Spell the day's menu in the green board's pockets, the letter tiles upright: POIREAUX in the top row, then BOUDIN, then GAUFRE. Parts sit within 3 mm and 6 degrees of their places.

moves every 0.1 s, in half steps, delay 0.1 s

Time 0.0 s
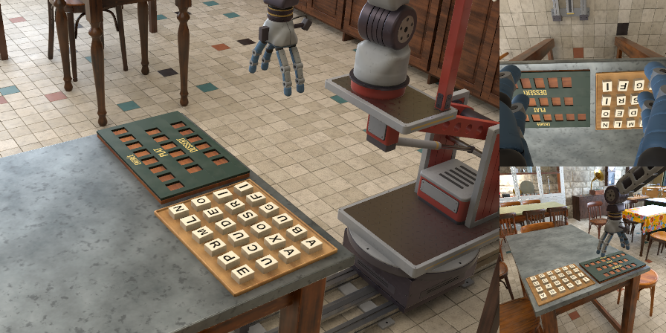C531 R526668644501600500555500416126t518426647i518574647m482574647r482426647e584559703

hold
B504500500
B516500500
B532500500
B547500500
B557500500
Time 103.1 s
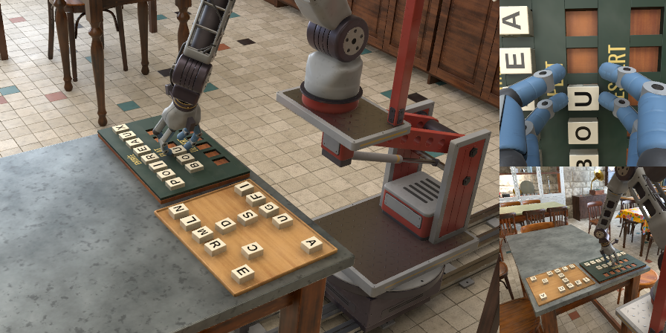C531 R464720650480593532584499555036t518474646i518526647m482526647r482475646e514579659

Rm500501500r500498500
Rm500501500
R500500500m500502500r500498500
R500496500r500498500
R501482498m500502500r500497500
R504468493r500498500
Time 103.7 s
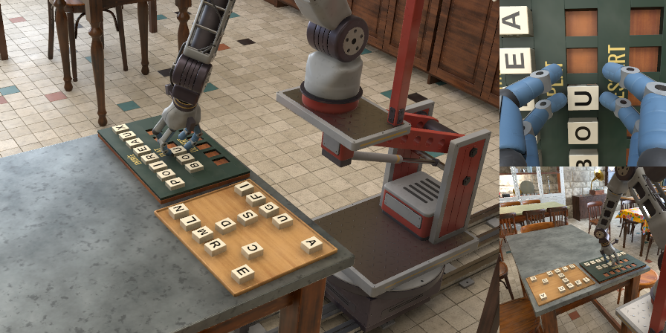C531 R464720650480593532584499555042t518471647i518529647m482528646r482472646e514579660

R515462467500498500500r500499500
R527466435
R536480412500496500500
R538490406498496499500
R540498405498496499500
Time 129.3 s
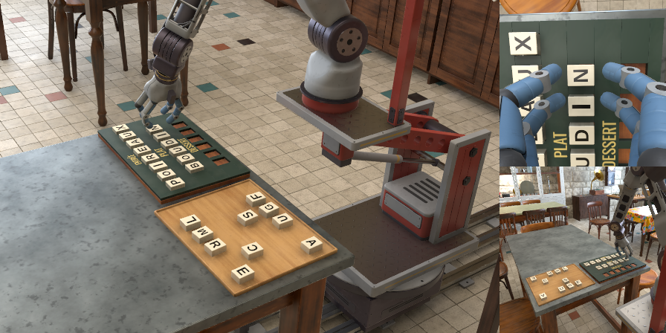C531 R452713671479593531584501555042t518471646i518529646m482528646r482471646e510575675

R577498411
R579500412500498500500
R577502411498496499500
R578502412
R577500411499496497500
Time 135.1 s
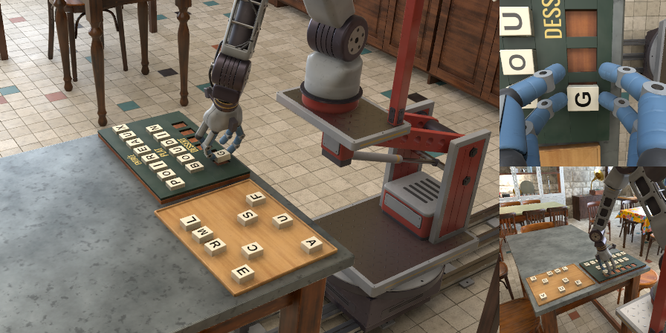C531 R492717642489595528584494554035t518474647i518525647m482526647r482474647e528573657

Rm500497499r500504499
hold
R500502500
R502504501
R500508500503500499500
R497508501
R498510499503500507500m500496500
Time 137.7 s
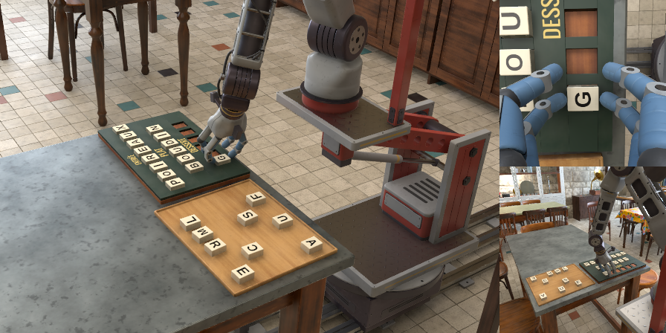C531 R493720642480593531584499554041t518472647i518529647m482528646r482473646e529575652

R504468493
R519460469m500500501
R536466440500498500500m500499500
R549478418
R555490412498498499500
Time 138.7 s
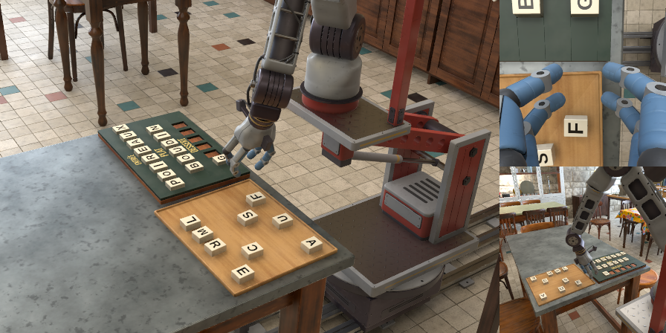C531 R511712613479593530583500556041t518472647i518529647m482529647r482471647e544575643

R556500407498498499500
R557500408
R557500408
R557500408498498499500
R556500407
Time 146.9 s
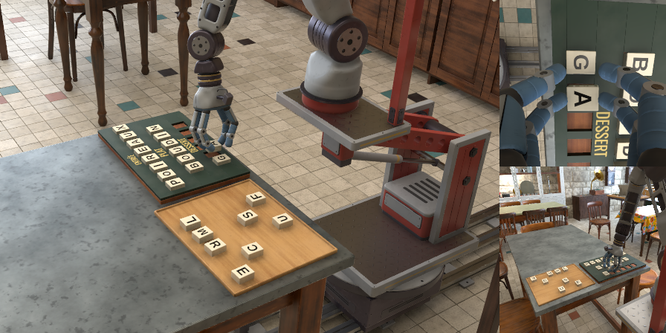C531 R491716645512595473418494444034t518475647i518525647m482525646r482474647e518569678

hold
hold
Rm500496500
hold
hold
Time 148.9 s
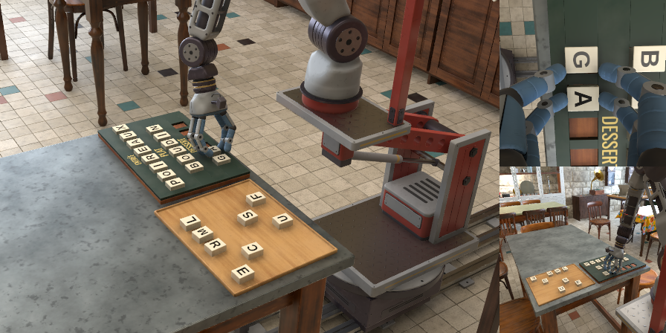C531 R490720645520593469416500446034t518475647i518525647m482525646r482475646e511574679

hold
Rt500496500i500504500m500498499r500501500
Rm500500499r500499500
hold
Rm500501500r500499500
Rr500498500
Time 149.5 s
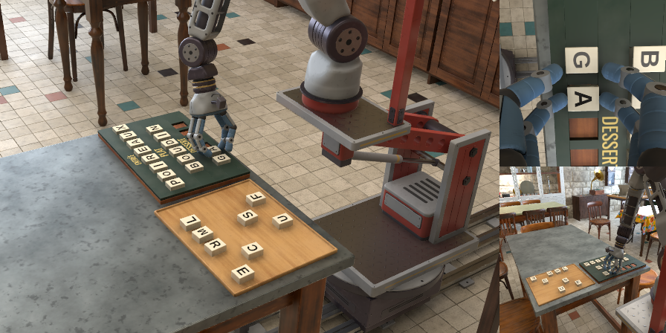C531 R490720645520593469416500446041t518471647i518528647m482527646r482474646e511574679

hold
Rm500501501
Rm500502501r500498501
Rr500497501
Rm500501500
hold
Rr500497500
hold
Rr500497500
hold
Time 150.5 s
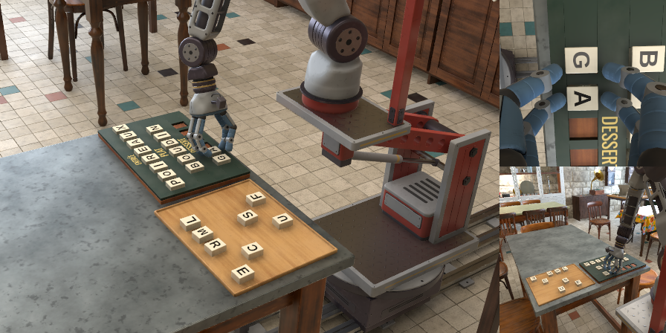C531 R490720645520593469416500446042t518471647i518529647m482529647r482471646e511574679

hold
Rr500498501
R500498500
R500484500
R504468493
R521460468r500501500
R537466438r500502500
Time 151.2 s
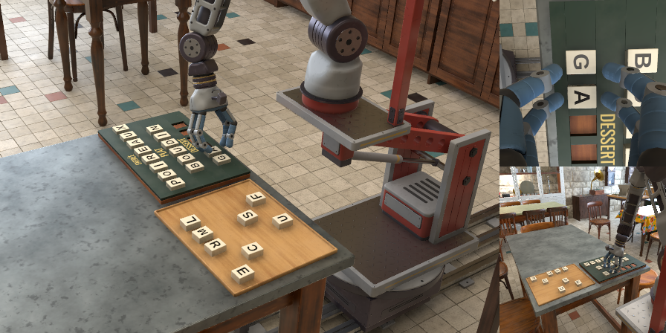C531 R491716644520593469416499446042t518471647i518529647m482529647r482469647e514572679

R548480419502500501500
R551490414
R552496413
R552498413
R553500411
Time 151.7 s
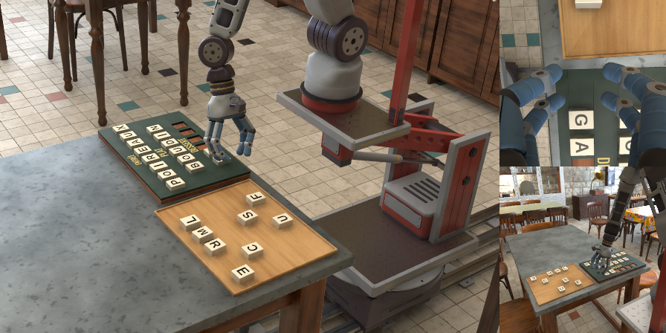C531 R503712624519593470416500446042t518471647i518529647m482529647r482471647e525568670

R553500411500500500500
R553500411
R552500413
R552500413
R552498413
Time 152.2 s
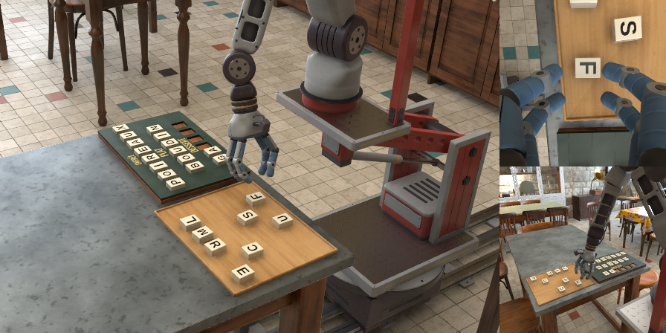C531 R517712602519594470416500446042t518471647i518529647m482529647r482471647e533570658

R553498411500500500500
R552500413
R550506416500502500500
R546514423
R534524443500500500500
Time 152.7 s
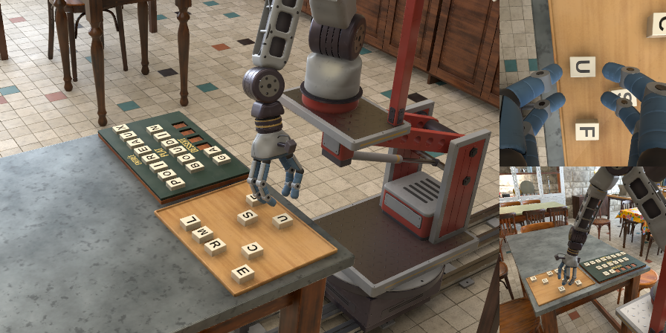C531 R530713580518594471415500447042t518471647i518529647m482529647r482471647e540574647

R520526467
R507518488
hold
hold
hold
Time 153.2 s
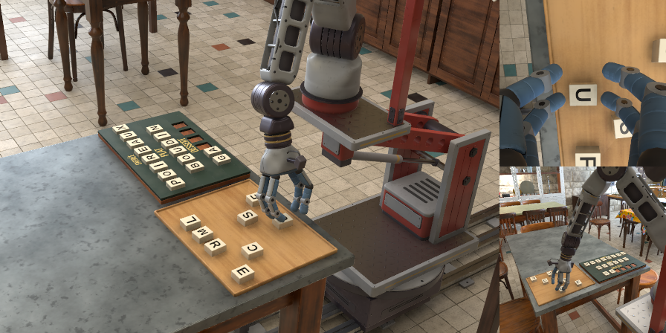C531 R534717574518594471415500447042t518471647i518529647m482529647r482471647e542578639

hold
R500508500
R500518500
R500526500
R500526500
R500518500
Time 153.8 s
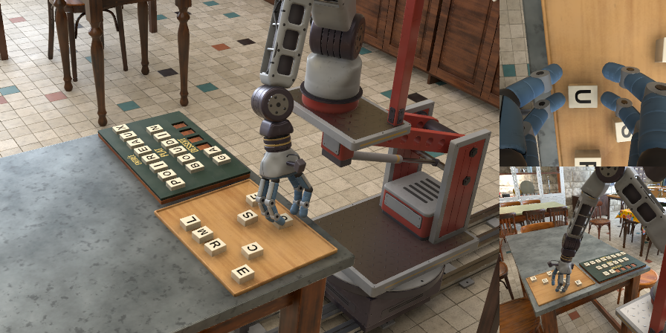C531 R534720574518594471415500447042t518471647i518529647m482529647r482471647e541580638

hold
hold
Rt500502500i500498500m500498500r500503500
Rt500502499r500503499
Rt500506498i500492498m500492498r500509497
Rt500502500i500498500m500497500r500502500
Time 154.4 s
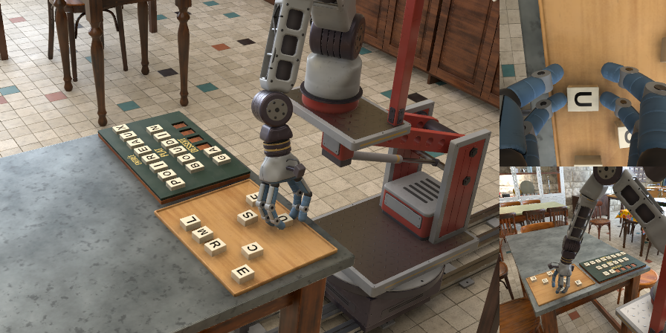C531 R534722574518594471416500447038t518473646i518527647m482527647r482473647e541581636

Rt500503500i500496499m500495499r500505499
Rt500506499i500492498m500489497r500511497
R500496500t500499500i500501500m500499500r500501500
R500478500i500503501
R497460505r500500501
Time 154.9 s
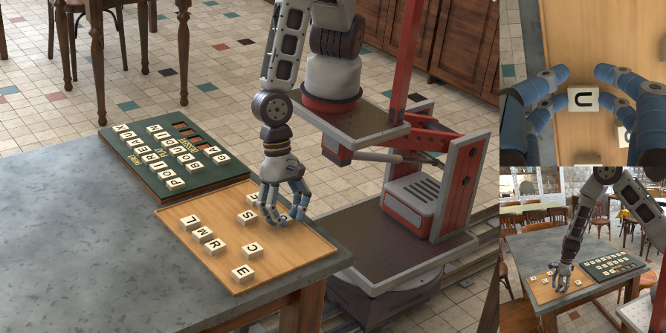C531 R534722574518594471415500447028t518477646i518521645m482526647r482475646e541581637

R484450527
R468454553501500503500r500501500
R453468574
R449486586501500503500m500498500r500502499
R446498591
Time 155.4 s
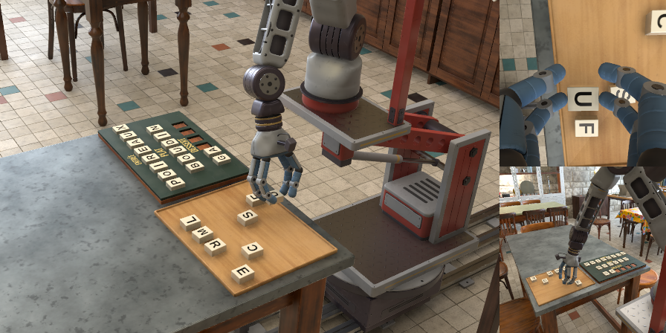C531 R527712585517594471415499447034t518475646i518525646m482526647r482474647e541573647

R446500591501500503500
R446502591
R447502589502500504500
R447502589
R446500591m500497499
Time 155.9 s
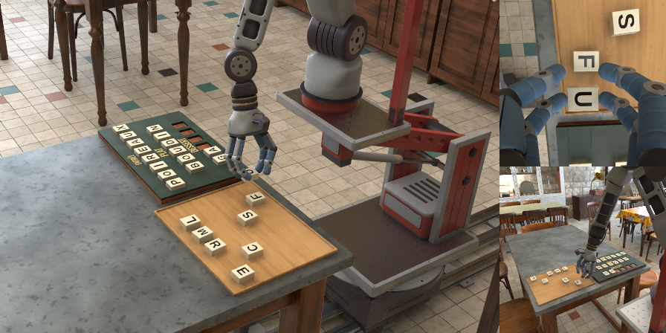C531 R513711608515594471415497447034t518475646i518525646m482526647r482474647e533569660

R446500591501500503500r500502499
R446500591502500504500
R447502589502498504500r500503499
R446502591r500503500
R446502591501500503500
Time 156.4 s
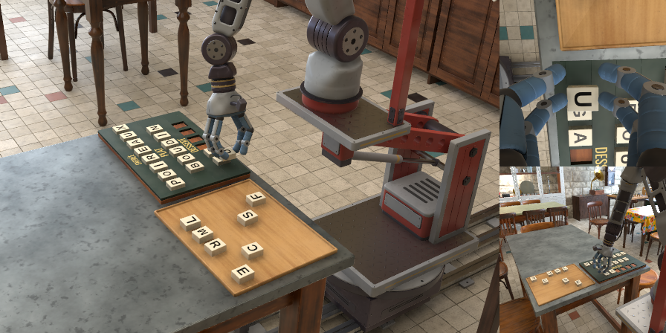C531 R499711631513595471416496446034t518475646i518525646m482525647r482474646e526567672

R447502589
R449508586502500504500
R454514577r500504499
R467522555
R481526531502500501500
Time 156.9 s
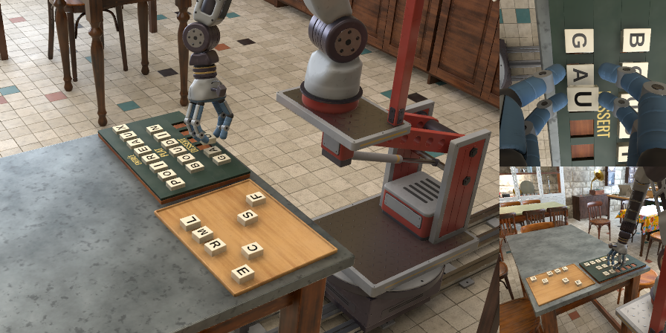C531 R486713652512595471416494446034t518475646i518525646m482526647r482474647e519568683

R493520512
Rm500497499
hold
hold
R500504500501500503500
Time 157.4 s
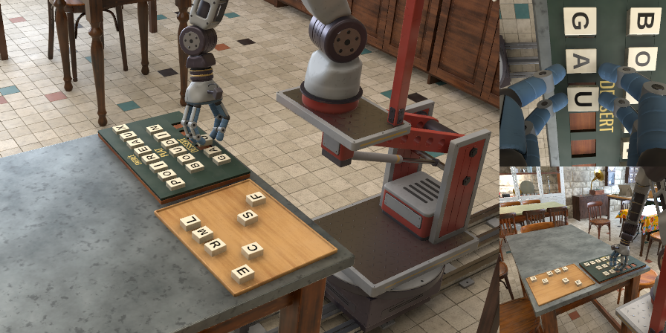C531 R485717654512595472416494446034t518475646i518525646m482526646r482474647e514570684

R500510500
R503512499
R503510499
R500510500496500491500r500504499
R495512501494498483500m500496499
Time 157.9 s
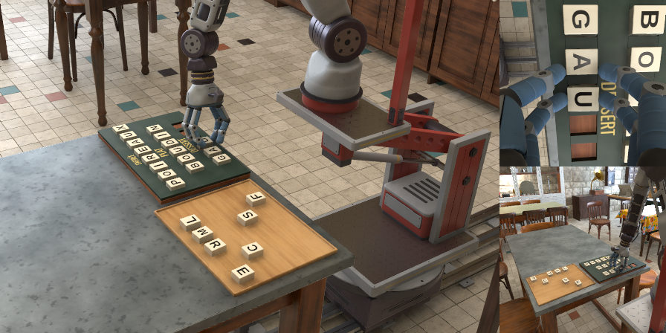C531 R485719654511595472416494446034t518475646i518525646m482526646r482474647e513571684

R493508503496498484500
Rm500496500
Rr500504500
hold
hold
Rt500496501i500504501m500500499r500499500
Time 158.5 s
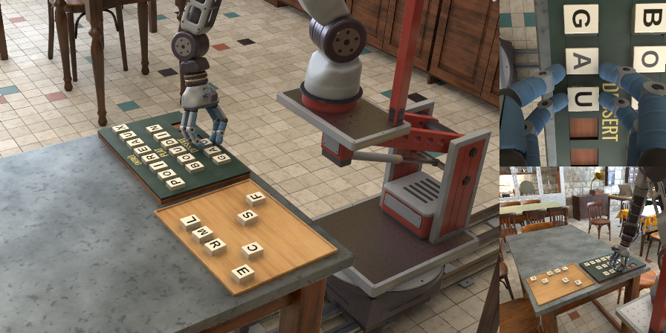C531 R484720655519593470416500445034t518475646i518525646m482526647r482475647e509574684

Ri500504500m500501499
Rt500497500i500504500r500498500
Rm500501500r500497500
hold
Rm500501500r500496500
R500490500m500501500
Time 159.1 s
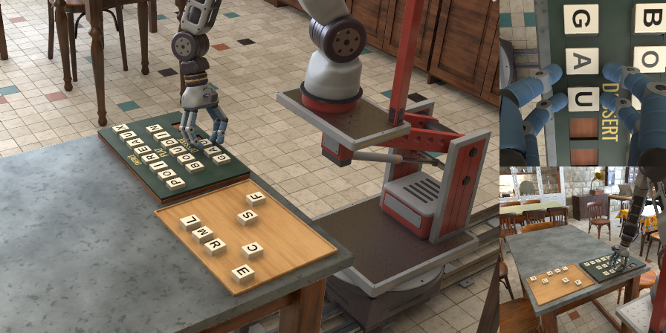C531 R484720655519593470416500445042t518471646i518529647m482528646r482474646e509574684

R501474498r500496500
R511464481m500501500r500499500
R528464454500502500500
R542472425
R553484408
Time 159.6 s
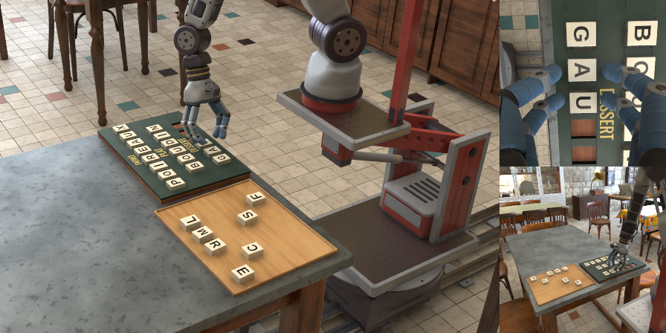C531 R487714651519594470416500446042t518471646i518529647m482529646r482470646e515570683

R558494399
R559498398
R559500398
R557500397
R559500398500502500500
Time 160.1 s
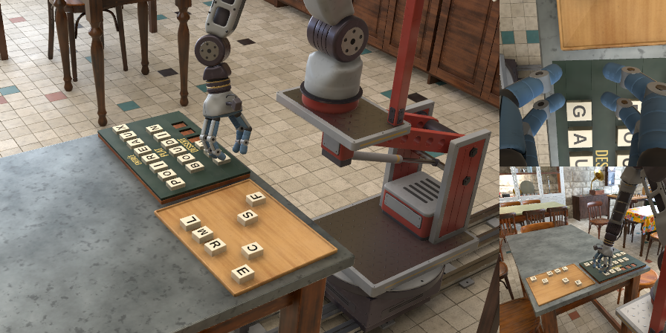C531 R501712626519594471416500446042t518471646i518529647m482529646r482470646e524569670

R559500398
R556504403
R551508411
R539516430
R525524454
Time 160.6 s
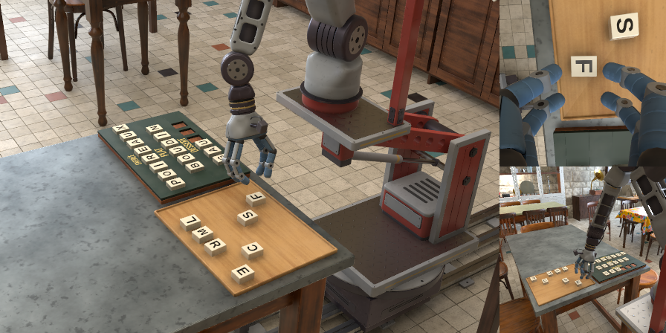C531 R515713602518594471415500447042t518471646i518529647m482529646r482470646e532571656

R511524478500500500500
R504514493
hold
hold
hold
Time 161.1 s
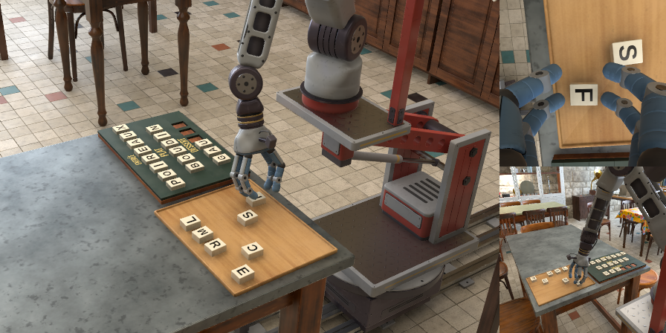C531 R519717596518594471415500447042t518471646i518529647m482529646r482470646e533574650

R498508499
R498516499
R498526499
R500526500
R500518500
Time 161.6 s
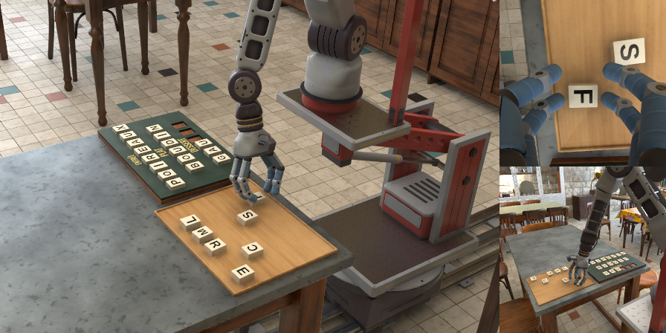C531 R519720596518594471415500447042t518471646i518529647m482529646r482470646e531576649

hold
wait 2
Rt500503500i500497500m500497500r500503500
Rt500501500i500498500m500498500r500501500
Rt500505499i500492498m500492498r500507499
Rt500502500i500498500m500498500r500501500
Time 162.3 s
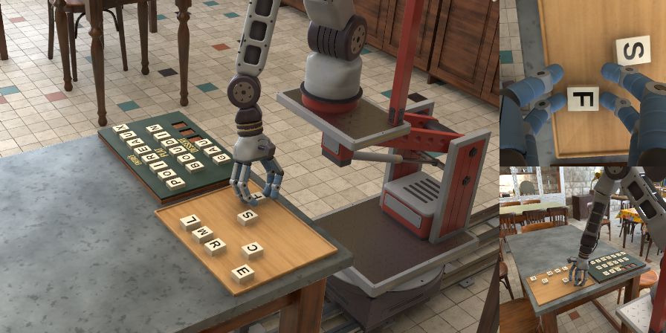C531 R519722596518594471415500447039t518473646i518527646m482527646r482472646e530577647

Ri500498500m500498500r500502500
Rt500504499i500494499m500492499r500508499
Rt500509497i500487496m500485496r500514496
Rt500499501i500502501m500500501r500501501
R500488500
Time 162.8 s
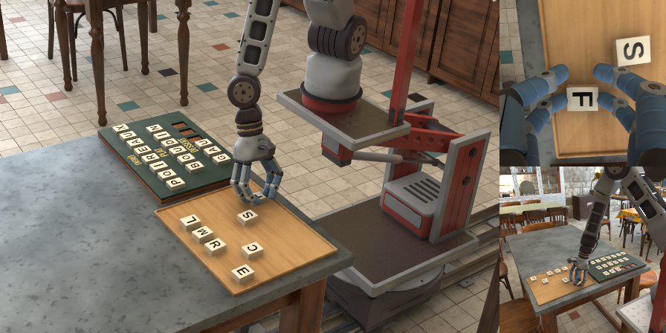C531 R519722596518594471415500447020t518480644i518517644m482524646r482474646e530577647

R500468500m500501501
R492454514r500502500
R476452539501500503500m500500499
R461462570
R448478590501500503500m500499499r500502499
